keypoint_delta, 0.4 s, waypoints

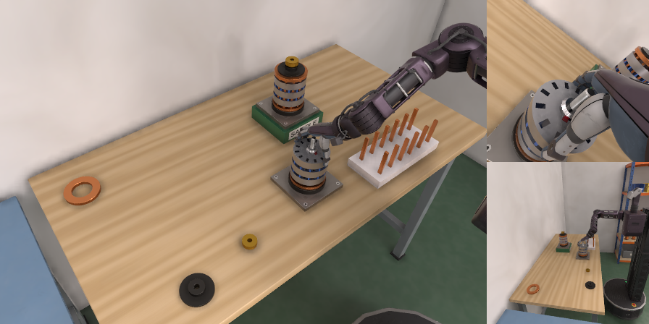R 184 760 766, -14 99 -8, -62 -3 78, 81, tips 12 -8 103, 17 99 98, 3 99 100, -11 95 100, -24 93 82. Base. Camera 891, 0 72 69, 100 0 0

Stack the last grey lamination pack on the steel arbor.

R500503499497501503503501496t499516503i499494502m501494502r501495501l500500500 B500500500
